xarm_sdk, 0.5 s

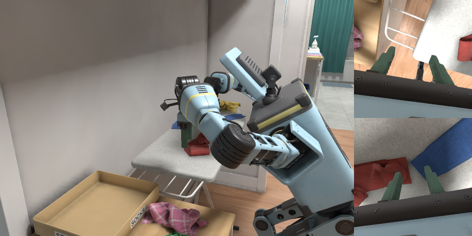R 443 -173 944, 1 4 -100, -25 -97 -4, 46. L 434 306 1037, 1 -1 -100, 4 -100 1, 71. Base. Camera 162 1256 1466, 29 -90 -33, -95 -31 -1
right.set_servo_cartesian([442.6, -172.9, 943.6, -177.6, 0.3, -14.4])
right.set_gripper_position(353)
left.set_servo_cartesian([434.2, 306.1, 1037.5, 179.5, -0.3, 2.1])
left.set_gripper_position(546)
base.move(0.0, 0.0, 0.0)

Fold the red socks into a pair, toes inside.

right.set_servo_cartesian([443.5, -142.7, 929.7, -177.4, 0.3, -14.4])
left.set_servo_cartesian([425.5, 353.7, 1047.8, 179.6, -0.3, 0.9])
left.set_gripper_position(600)
base.move(0.1, 0.0, 0.0)
